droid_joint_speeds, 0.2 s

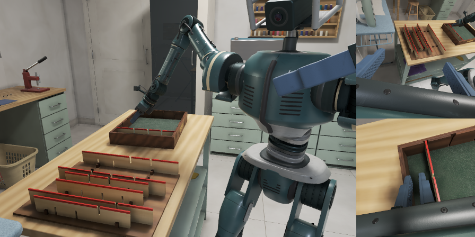R joints 30 135 -97 120 -3 -17 -42, 129 -665 122, 34 -52 -79, -84 -54 0, 13. L joints 86 47 -42 75 -53 92 -43, 504 204 472, 6 -89 -46, -100 -7 0, 110. Torso joints 417. Base. Camera 837 310 523, -69 -65 -31, -69 72 0

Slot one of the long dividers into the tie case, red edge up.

[-0.80, -0.01, 0.99, 0.46, 0.66, -0.52, 0.08, 0.91, 0.00, 0.00, 0.00, 0.00, 0.00, 0.00, 0.00, 0.00, 0.000, 0.000, 0.000, 0.00]
